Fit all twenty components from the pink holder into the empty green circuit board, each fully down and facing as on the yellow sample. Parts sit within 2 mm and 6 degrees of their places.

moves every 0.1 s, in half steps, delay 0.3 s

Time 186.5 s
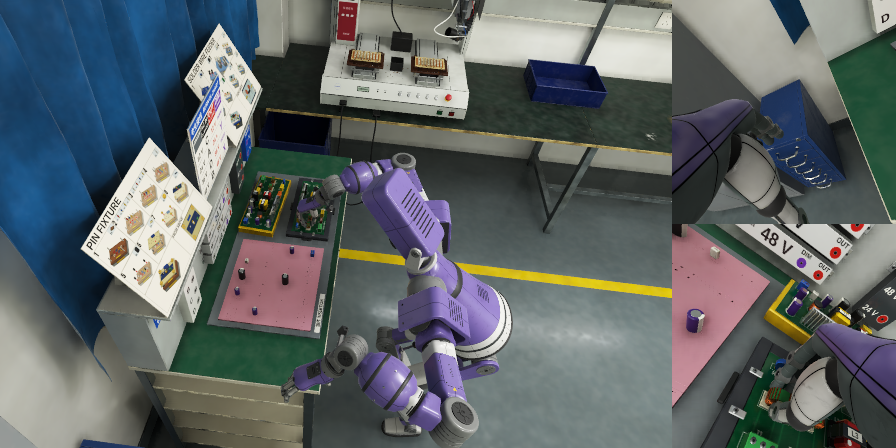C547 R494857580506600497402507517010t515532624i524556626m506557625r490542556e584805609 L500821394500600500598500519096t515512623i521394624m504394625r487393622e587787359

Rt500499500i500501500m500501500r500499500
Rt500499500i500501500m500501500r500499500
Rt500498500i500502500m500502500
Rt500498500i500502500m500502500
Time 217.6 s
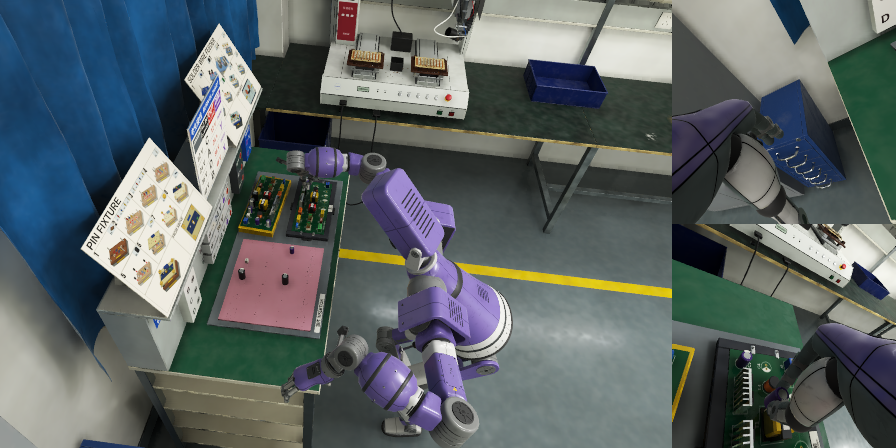C547 R495843625500600499562500579005t517532624i517559626m507545563r490543556e554798598 L500821394500600500598500519096t515512623i521394624m504394625r487393622e587787359

R513546527503512501500
R505536509
hold
R498504501
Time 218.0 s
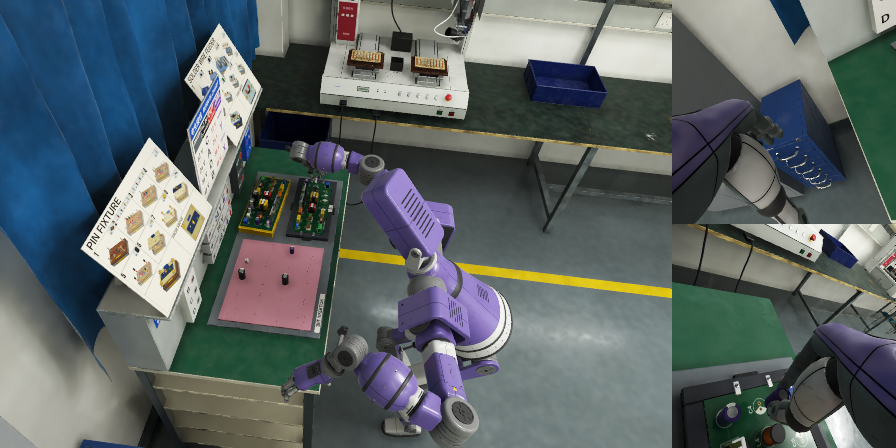C547 R502850641500600499578501562005t517532624i516559626m507545563r490543556e552800598 L500821394500600500598500519096t515512623i521394624m504394625r487393622e587787359

hold
hold
R499502498503490496500
R498504497504482495500
R498506497506480494500
